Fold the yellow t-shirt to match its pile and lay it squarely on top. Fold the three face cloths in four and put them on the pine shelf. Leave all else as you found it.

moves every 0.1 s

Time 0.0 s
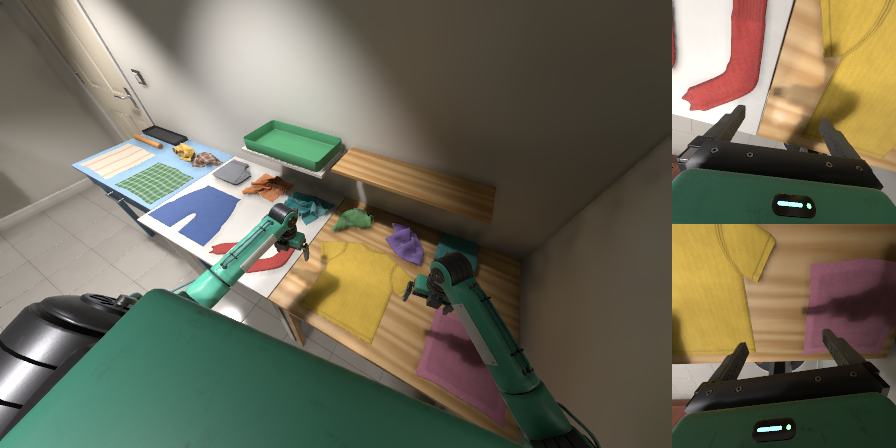C549 R568674316501600499593499464110e600644233 L456685371500600499593499464110e402639295 E521548

R500499499 L500499499
B502504497
B508515489
B516529478
B522540470
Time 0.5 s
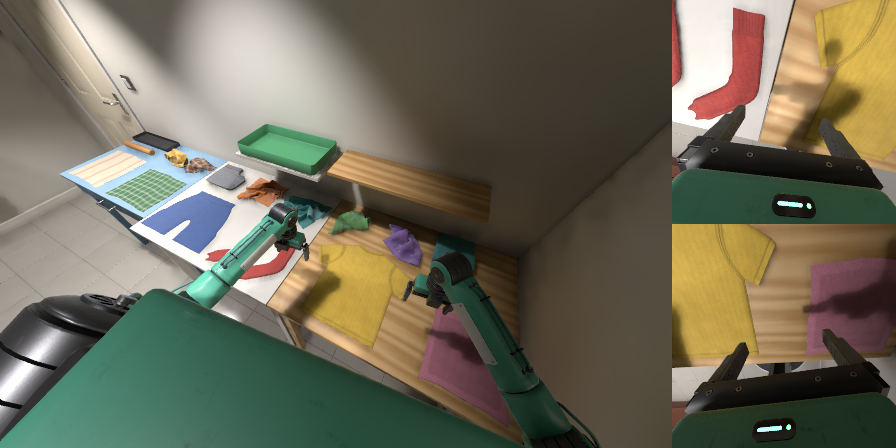C549 R567674317500600500593500464110e600644235 L455685372500600499593500464110e402639294 E521548

B525545467
B525544467
R501499497 B522539471
B516528479
B508513490
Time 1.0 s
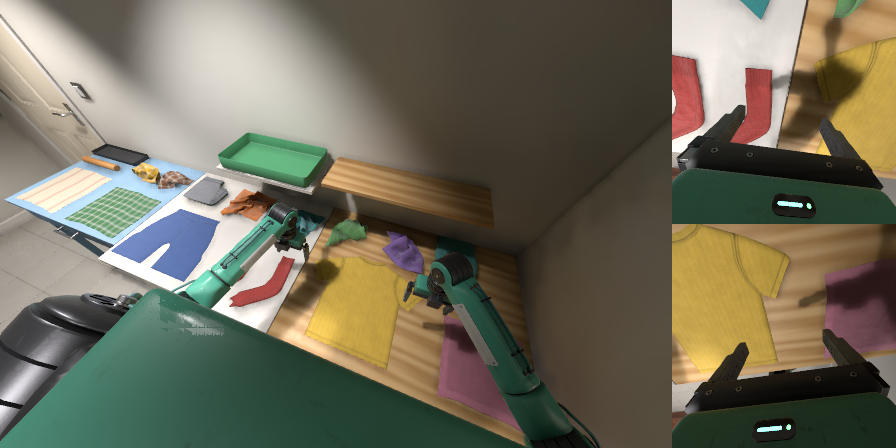C550 R569674315501600499593499464110e602644231 L457686370501600499593499464110e404639292 E521548

hold
hold
hold
hold
hold
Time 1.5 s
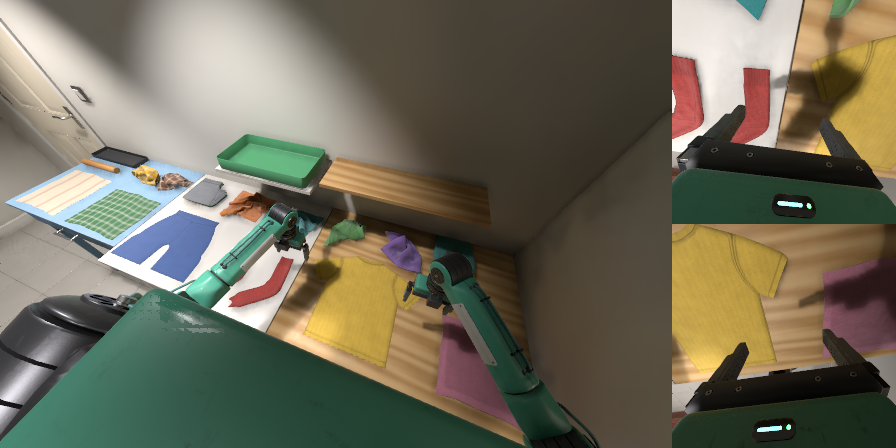C549 R568674316501600499593499464110e599644234 L456685371500600499593499464110e402639296 E521548

hold
hold
hold
hold
hold
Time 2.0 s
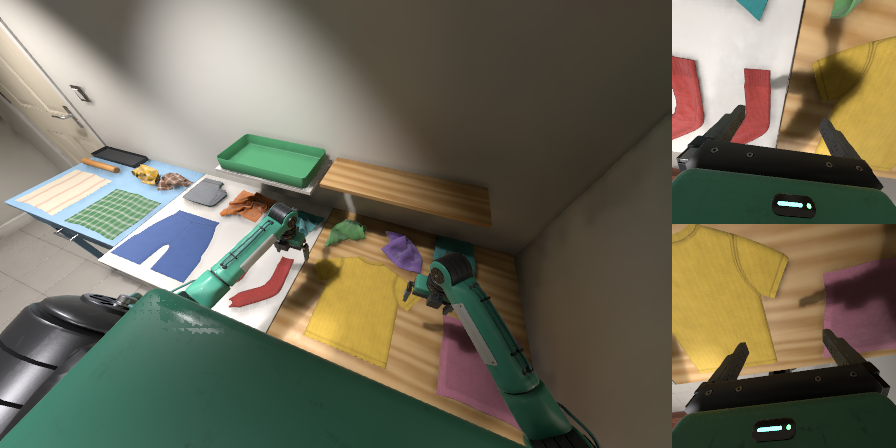C549 R568674316501600499593499464110e600644233 L456685371500600499593499464110e402639295 E521548

R500503500e500503502 L500503499e502503502
R500510499e500510502 L500510499e502511502
R500518499e500518501 L500518499e502518501
R500523499e499521500 L500523499e502521501
R500524499e499521500 L501523499e502521501
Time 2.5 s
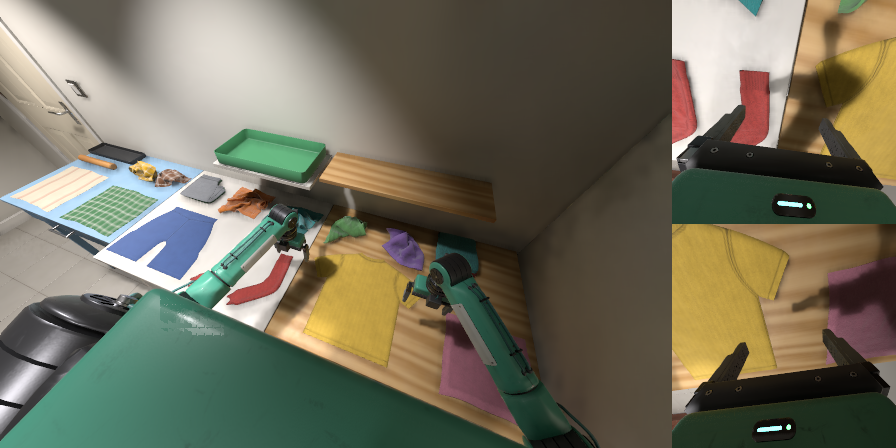C549 R568675316501600499593499464110e600643233 L456687371500600499593499464110e403638295 E521548

R500522499e500521500 L501521499e502521501
R500520498e500521501 L500520499e501521501
R501520498e500521501 L500520499e501521501
R501517499e500520502 L500517499e501520502
R500511499e500517504 L500510499e500517503
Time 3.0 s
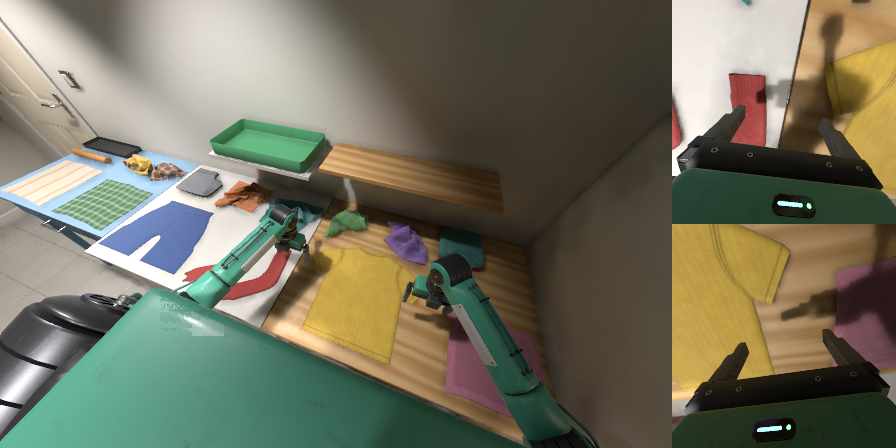C549 R568675316501600499593499464110e600644232 L456687371500600499593499464110e403639295 E521548

hold
R500499499
hold
hold
hold
R498501497501497501497
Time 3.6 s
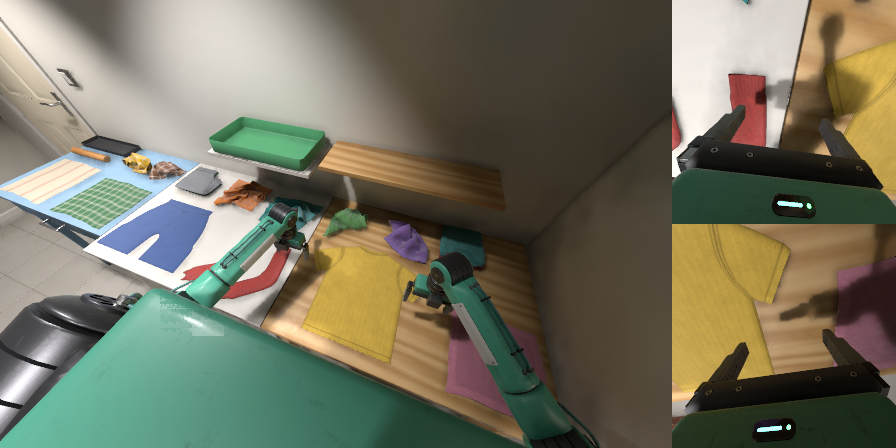C549 R568674316501600499593499464110e600644233 L456685371500600499593499464110e402639295 E521548

R496501495503493501492
R494502492504488502500
R492503490505485502486
R490503489506484503500
R490503489506484503495
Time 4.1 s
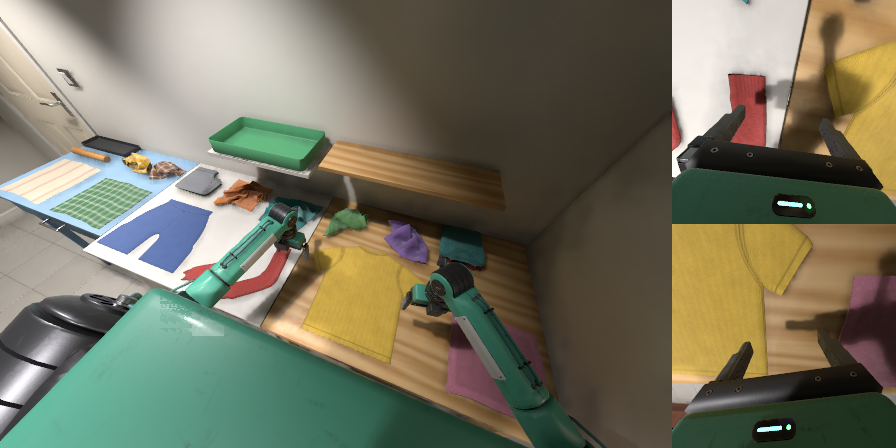C549 R564675312497600507599504486096e604643227 L456685371500600499593499464110e402639295 E521548

R491503490506484503500
R491503490506484502494
R491503490505484503500
R490504489505484503495
R491504489506484503500
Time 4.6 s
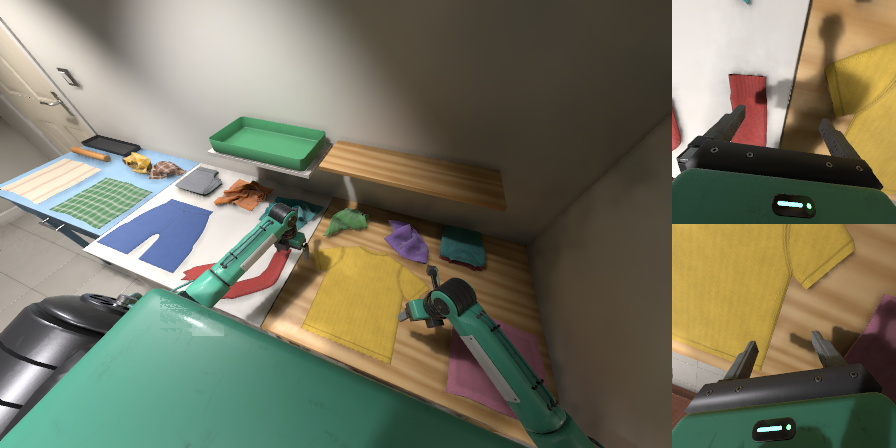C549 R558677307488598514598510517080e609642219 L457686370501600499593499464110e403639294 E521548

R497504487506484502494
R504499496501500501500 B500500500
R502500495
R504501495500500500500
hold
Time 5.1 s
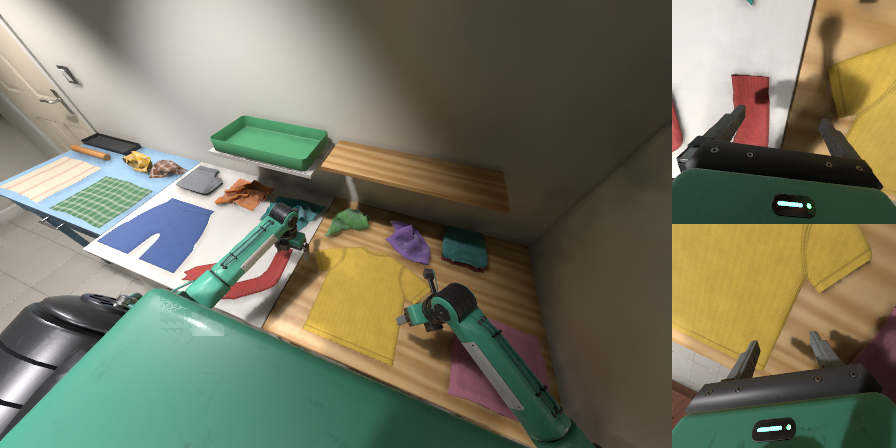C550 R557677306486598516597510523074e611641217 L458686369501600499593499464110e405639293 E521548

hold
R503499497500500500500
Re492504502
Re488507499
R503500499
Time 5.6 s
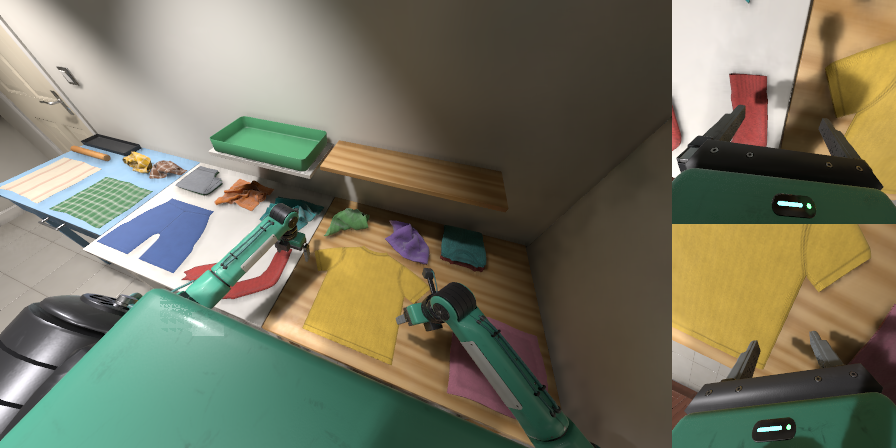C549 R557676306486598516597510523074e610642218 L457686370501600499593499464110e404639294 E521548

R504501500499501500500
R503500499500501500500
E499500
E487500
R502499499 E464500
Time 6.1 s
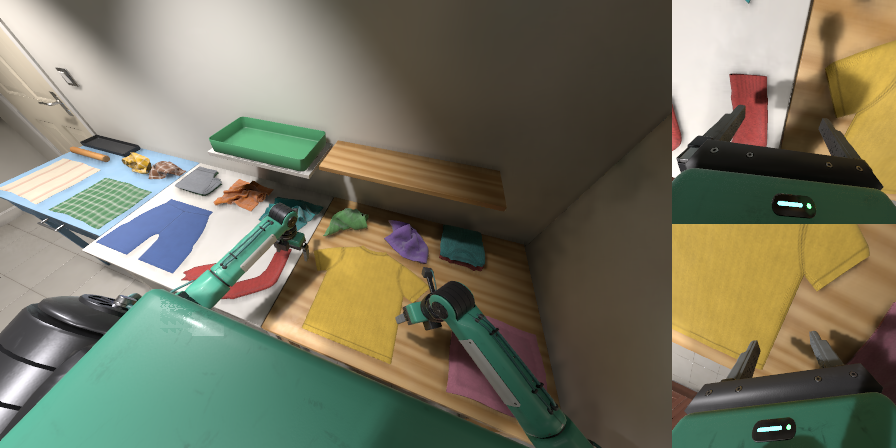C549 R556677308486598516597510523074e609642220 L455686370501600499594499465110e403639294 E520548

E432500
E400500
E374501
E355501
E346501
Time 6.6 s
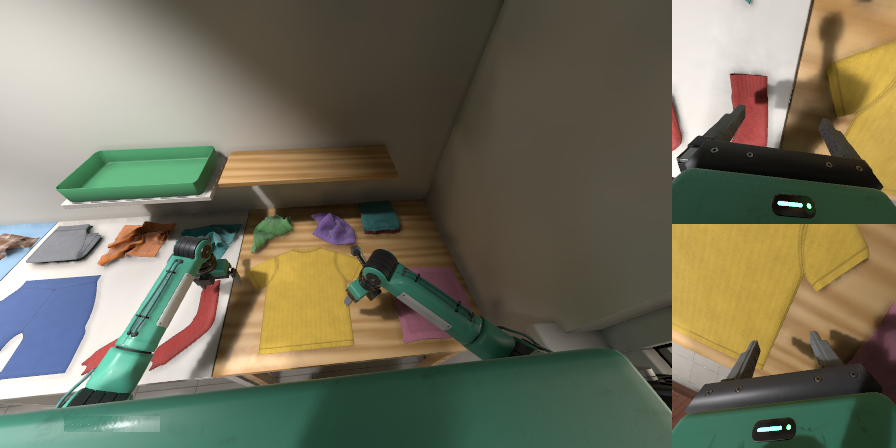C549 R508677326480598507572510568074e598642277 L390685330501600499599499517110e382639238 E490549

E347500
L501499500 E358500
E379500
E408500
E443500
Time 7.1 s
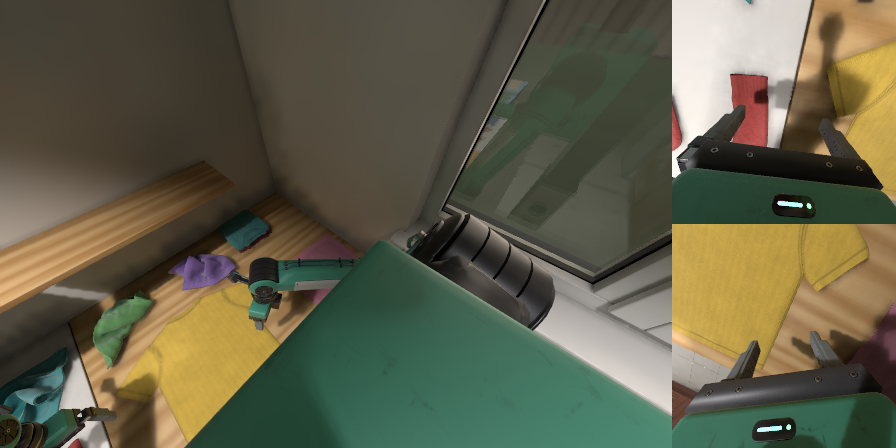C549 R440677308480598492509510599074e540642331 L349686233501600500563499578110e404639159 E448549

hold
hold
hold
hold
hold
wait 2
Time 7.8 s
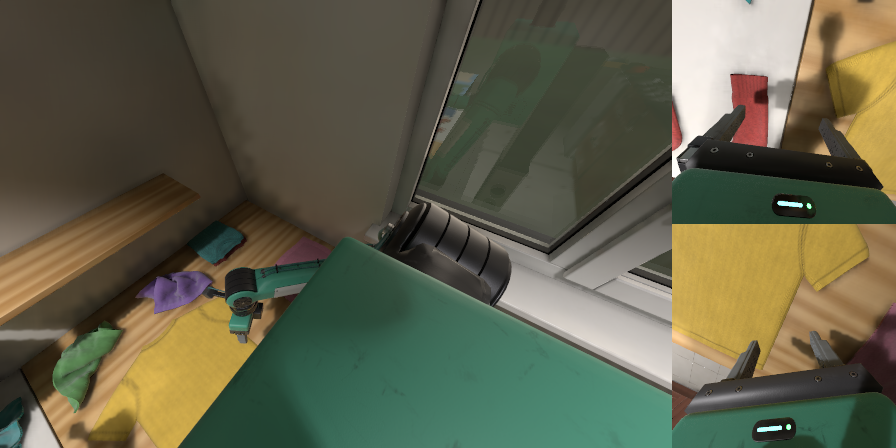C549 R432677302481598490499510599074e529642335 L349686218501600500555499584110e412639150 E443549

B498507499
B493520499
B489534500
B487540501
B488538500
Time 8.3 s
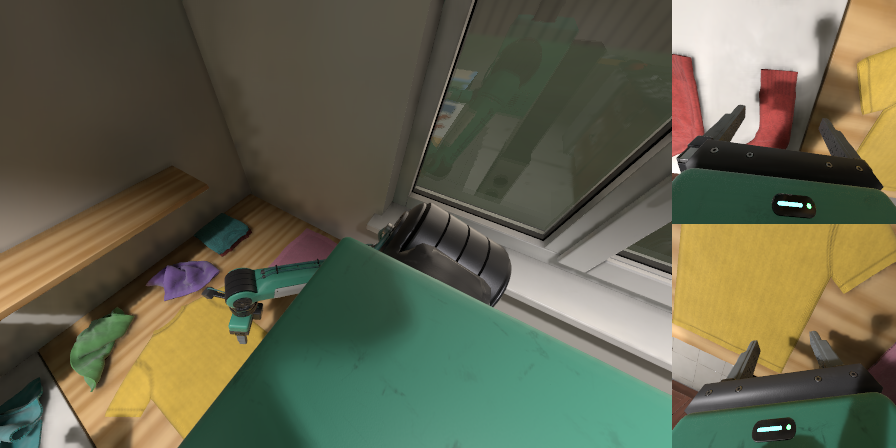C549 R432677302481598490499510599074e530642337 L349685218501600500554499584110e412639152 E443549

B492526500
hold
hold
hold
hold
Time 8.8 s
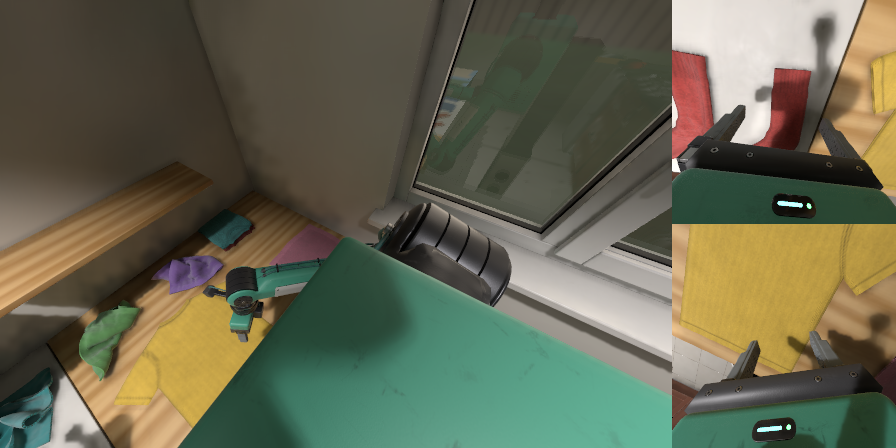C550 R432677302481598489499511599074e529642333 L349685218501600500555500584110e411639149 E443549

hold
hold
hold
hold
hold
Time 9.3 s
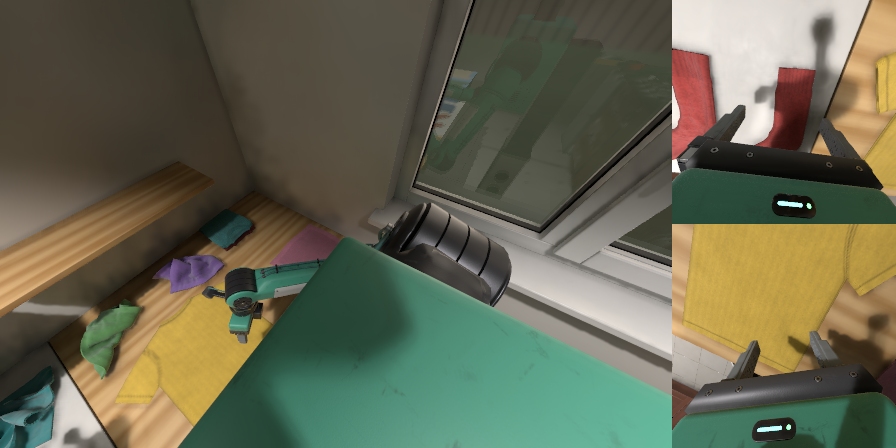C549 R432677302481598490499510599074e529642334 L349685218501600500555499584110e412639150 E443549

hold
E505501
E524502
E555503
E590505
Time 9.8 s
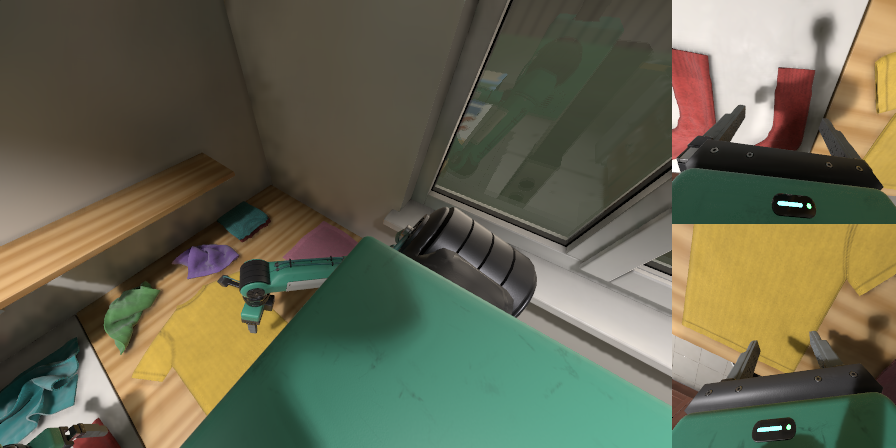C550 R443677310480598492512510599074e543642329 L349685238501600500565499576110e402639162 E450549

E618506
E633507
E634507
E620506
E593505
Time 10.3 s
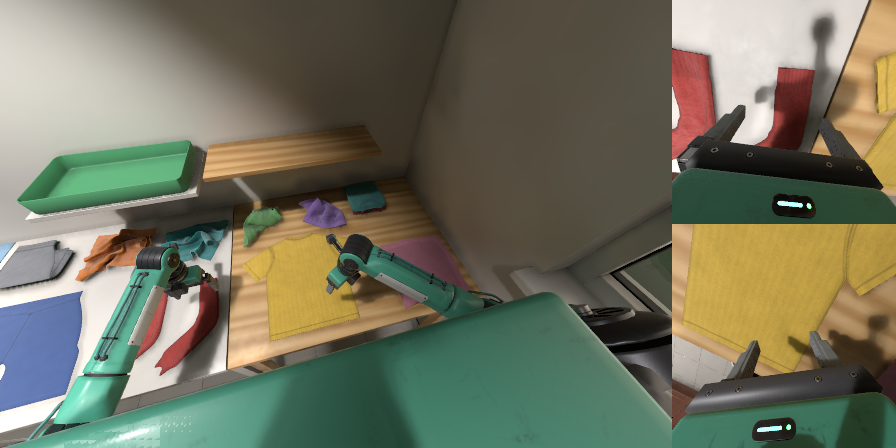C552 R506676327480598506571510570074e596641279 L387684329501600499598499519110e381638236 E489551

E557503
hold
hold
hold
hold
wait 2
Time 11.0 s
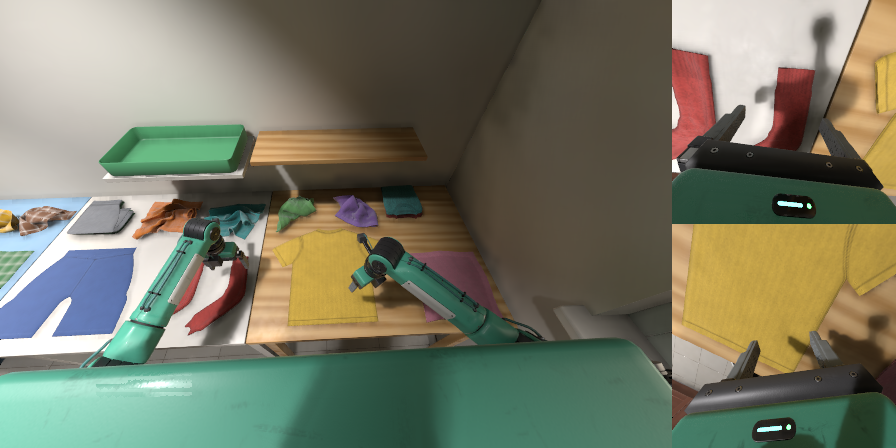C552 R519676325481598509580510559074e602641265 L403684343501600499600499505110e384638253 E497552

R503499504500499500467 L510496495500503500497
R506499510500497501468 L521492491500507500491
R510499516500495501500 L534489487500512500500
R512500520499494501493 L543487484500515500493
R512500521499494501500 L547487482500516500500
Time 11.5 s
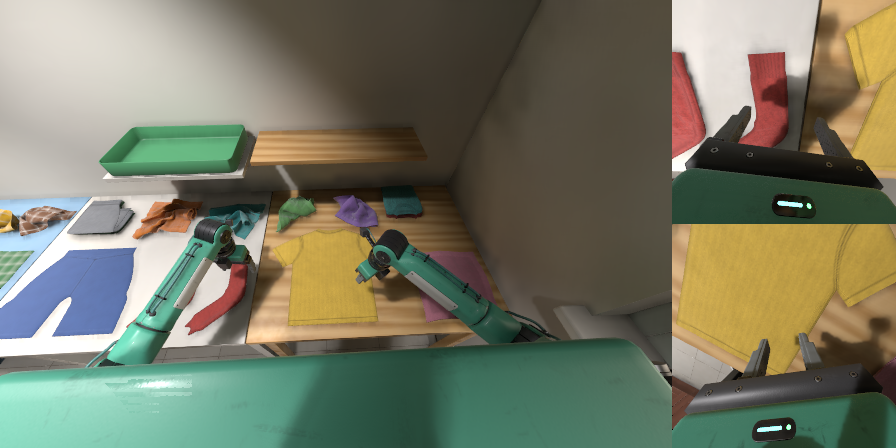C552 R523676332479598507576512564044e604639269 L416680339501600499599499489094e385639252 E497552

R512499521500494501500 L547489482500517500494
R512500520500494501500 L546491482500517500500
R512500520499494501503 L547491483500516500494
R511500519499493501500 L548492484500516500500
R511499519500493501500 L546494485500516500493
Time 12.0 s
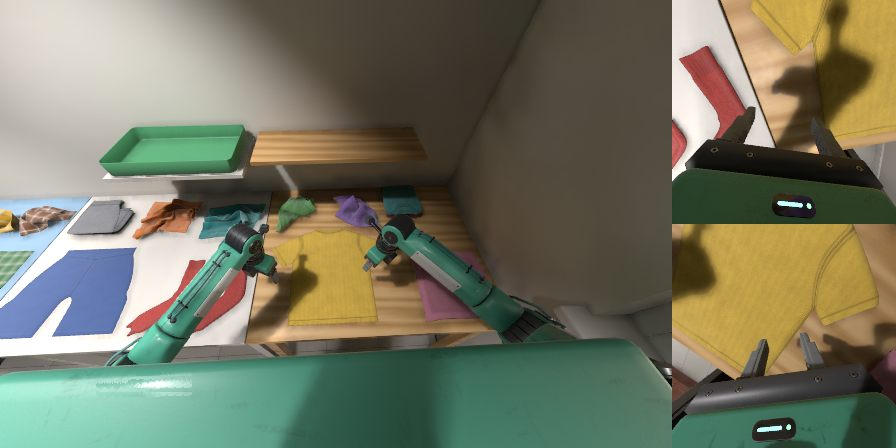C552 R529676343477597503568514572047e606634275 L441675329500600500591500459082e391642254 E497552

R510500518500494501500 L546496485500516499500
R510500517499494501503 L547497484500517500494
R510500516499494501500 L546497485500517500500
R510500516500494501497 L547498486500516499494
R510501515501495501500 L547500487500516499500
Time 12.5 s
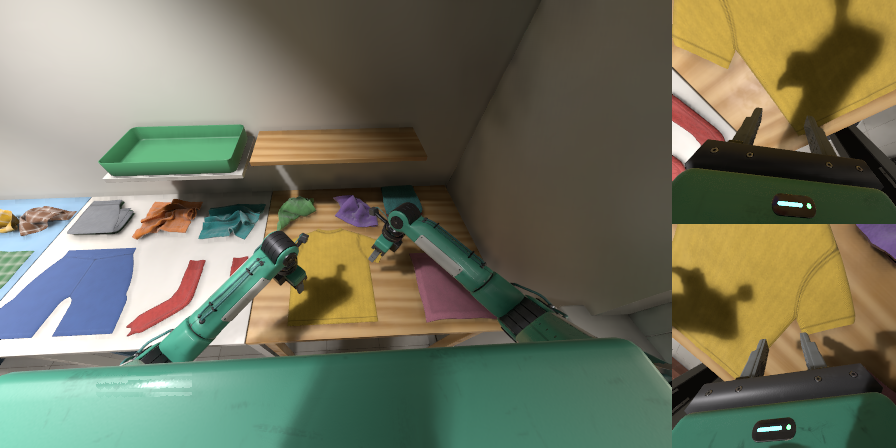C552 R535677353474597499559517579047e607631281 L466674322500600500574500433063e401644259 E497552

R510502514501496500497 L547502487500516500494
R509504514501496500500 L547503487500516500500
R508505514502496500497 L547505487500517500494
R508507513502496500500 L546507488500517500500
R509508513501496500500 L547509487500516499494
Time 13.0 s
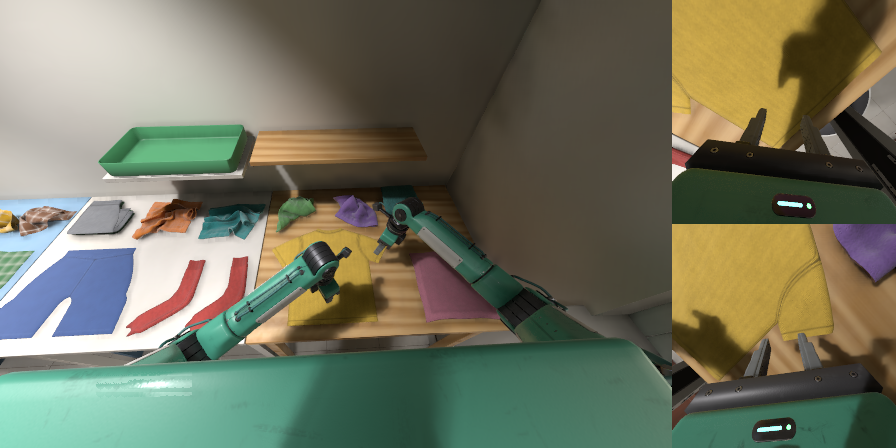C552 R539679360474597499553515584041e606629285 L489676316499600500553500415051e415646267 E497552

R508508513501495500500 L547510488500516499500
R507509512502496500495 L547511489500516499494
R507510511502496500500 L546513489500516500500
R507511510501496500500 L545514489500516500495
R506510510501496500500 L543514490500515499500
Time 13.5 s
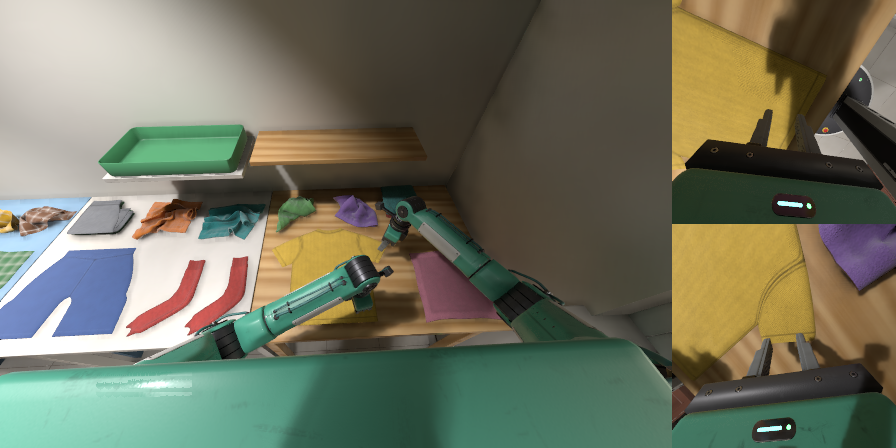C552 R544685367474596498545514588036e604628288 L516684309499600500522500402034e433645272 E497552

R505509508501497499496 L538513492500513499500
R504507506501497499500 L529510494500510499500
R502505503501498500500 L520507495500507499500
R501501501 L510504497500504500500
L503501498501502500497
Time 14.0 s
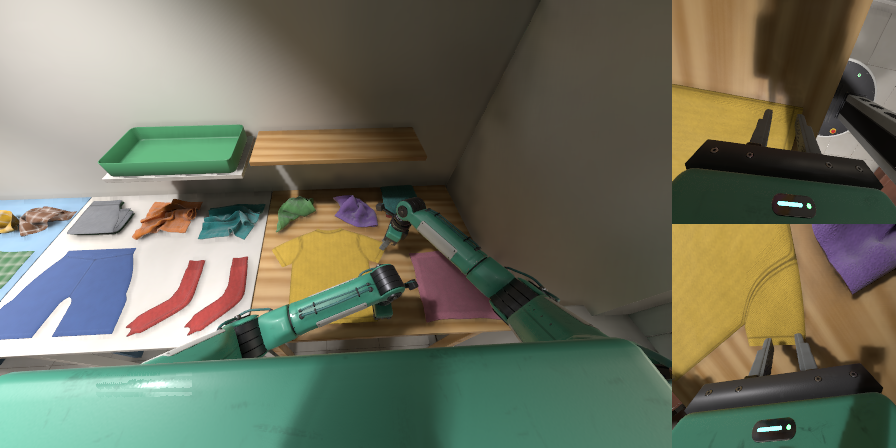C553 R546689370474597498541513590032e603627289 L530689307500600500505500400034e443644275 E497552

L499499499501500499497
R499499499
L499499499500500500500
hold
hold
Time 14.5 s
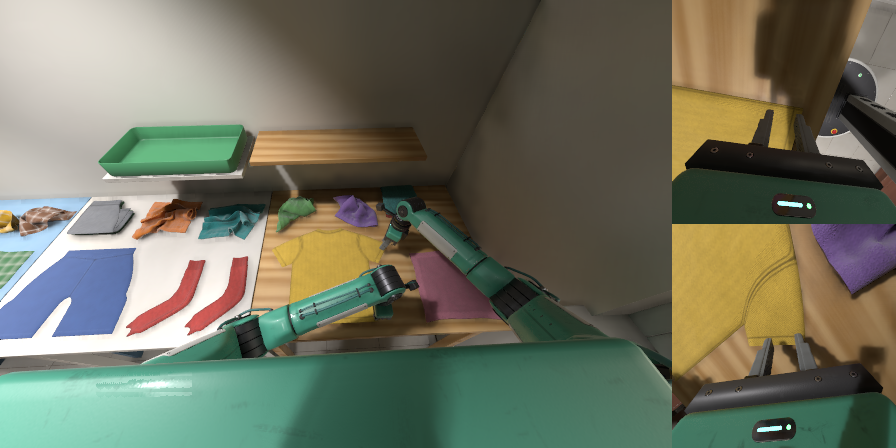C552 R546689371474597498541513590032e603627289 L531689307500600500505500400031e443644275 E497552

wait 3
R499498498 L498499499
R498498498 L498498498
hold
L499499499
hold
hold
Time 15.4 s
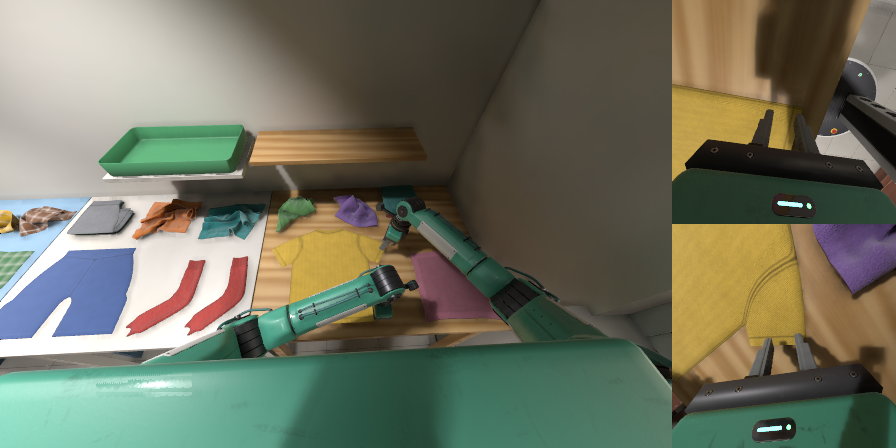C552 R546689370474597498541513590032e603627289 L530689306500600500505500400031e443644275 E497552

R499501499500501500500 L498502499
R498504499500502500500 L498505499
R498506498500503500500 L497507499
R498506498499503500500 L497507499
R498506499499503500500 L497507498
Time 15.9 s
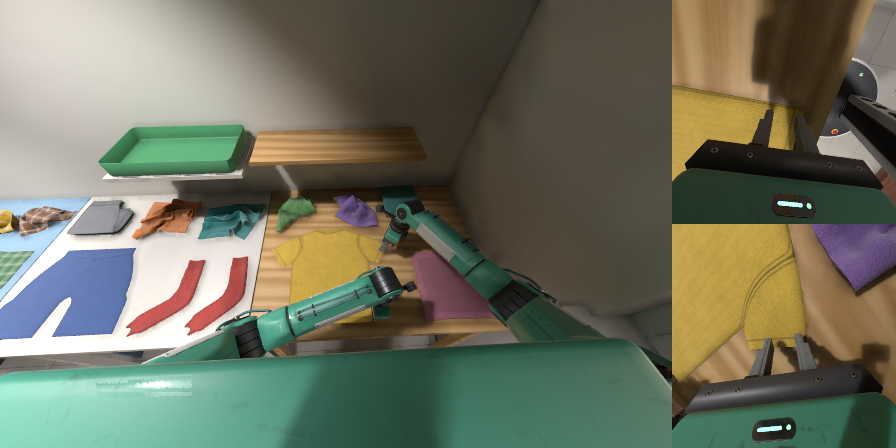C552 R545691370474597499544513589032e602628289 L530692306500600500505500400031e442644274 E497552

R498505500500503500500 L498506499
R498503499 L498504499
hold
L499499499
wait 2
R499500499 L499500499
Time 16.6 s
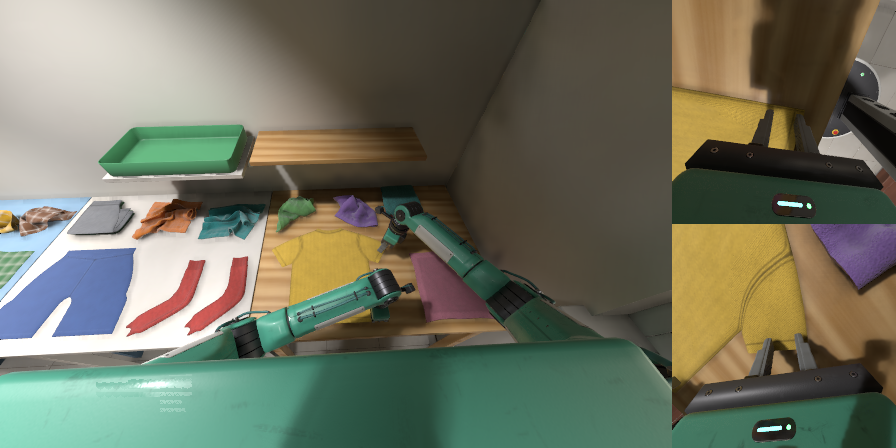C552 R545693370474596499547514587032e601629288 L529694306500600500505500400031e442645273 E497552

R499501499 L499501499
R498502499 L499502499
R498502499 L499502499
R499502499 L499502499
R499502499 L499502499
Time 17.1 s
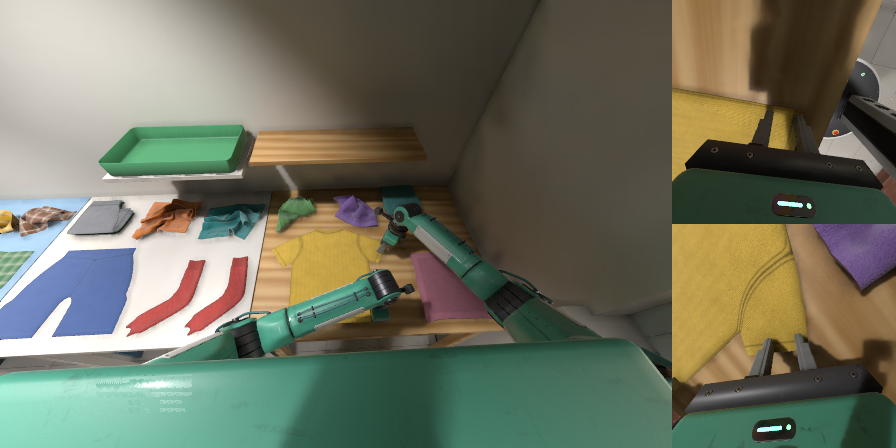C552 R545695370474596499547514587032e601629288 L529695306500600500505500400031e442645273 E497552

R498502499 L499503499
R498503499
L500502500
R499502499499500500500 L500503500
hold
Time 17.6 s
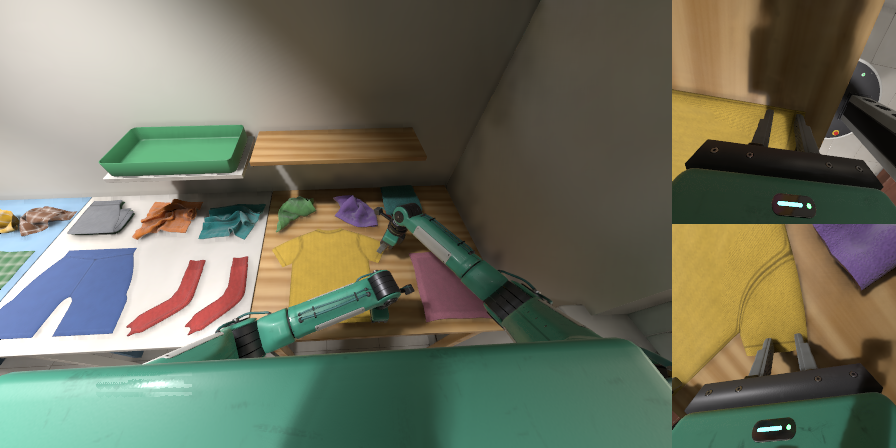C552 R545695371474597500547513587031e600629289 L529696307500600500505500400031e442645274 E497552

hold
hold
R499502498500500500497 L499502500500500500497
hold
R498501498500500500495 L499501501500500499495
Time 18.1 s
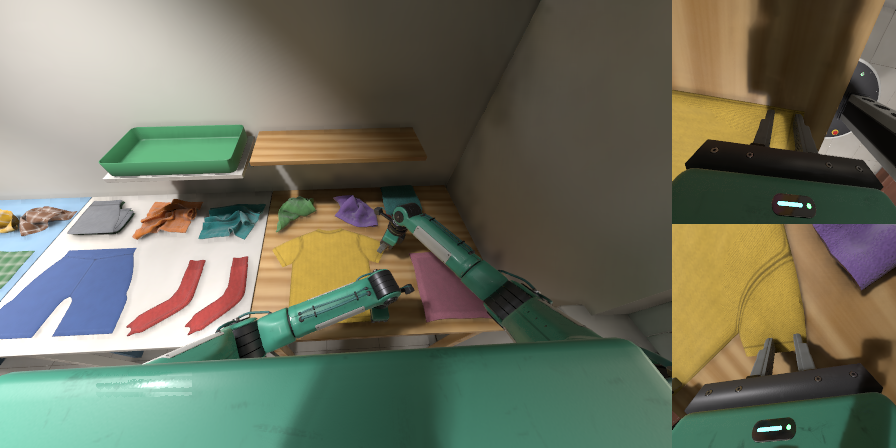C552 R545695371475597500547513587024e600629289 L529696307500600500505500400023e442645274 E497552

R498501497 L499501501
R498501496499500500496 L499501501501500500496
R498502497 L499502501
R498502497499500501496 L499502501501500500496
R498501497 L499501502
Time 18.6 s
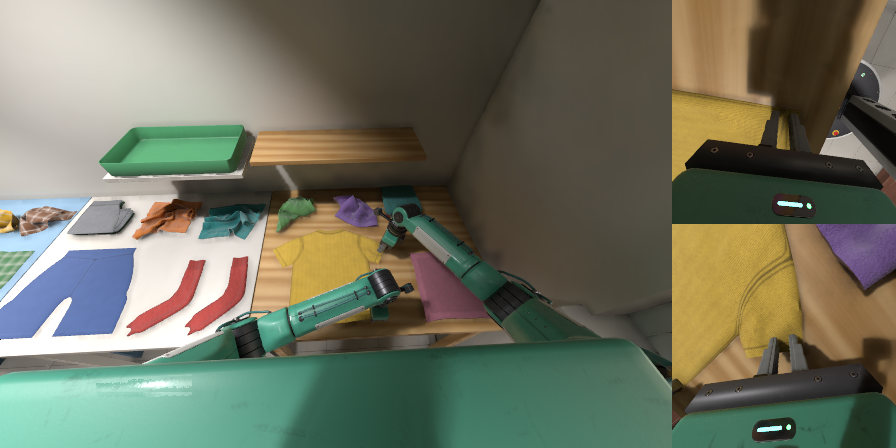C552 R544695370474597499547513587016e600630289 L529696307500600500505500400015e442645274 E497552

R498501497500500500495 L498502502500500500496
R498502497
R498502497500500500497 L499501501500500500497
R498502497 L499502501
R498502497499500500497 L499502501501500500497
